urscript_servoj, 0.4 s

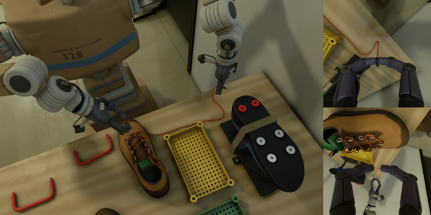R joints 124 13 -94 87 -56 20 -9, 469 29 146, 19 55 -81, -97 -3 -25, 13, tips 0 -15 130, 0 15 131. L joints 141 36 -132 87 -78 31 86, 461 376 89, 8 3 -100, -69 72 -3, 0, tips 0 9 129, 0 -8 130. Torso joints 300. Base. Camera 802 30 794, -45 15 -88, 42 91 -5
servoj([2.1601, 0.2270, -1.6358, 1.5153, -0.9775, 0.3527, -0.1541]) # right
rq_move(230) # right
set_thumb([0.000, -0.015, 0.130]) # right
set_index([0.000, 0.015, 0.131]) # right
servoj([2.4651, 0.6255, -2.2987, 1.5100, -1.3634, 0.5438, 1.4974]) # left
rq_move(255) # left
set_thumb([0.000, 0.009, 0.129]) # left
set_index([0.000, -0.008, 0.130]) # left
set_torso([0.300])
set_base([0.000, 0.000, 0.0000])

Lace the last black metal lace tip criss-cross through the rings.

servoj([2.1588, 0.2261, -1.6366, 1.5151, -0.9768, 0.3512, -0.1540]) # right
rq_move(229) # right
set_thumb([0.000, -0.014, 0.130]) # right
servoj([2.5586, 0.5241, -2.2416, 1.7145, -1.2428, 0.5414, 1.3262]) # left
set_thumb([0.000, 0.006, 0.129]) # left
set_index([0.000, -0.004, 0.128]) # left
set_base([0.000, 0.000, 0.0002])
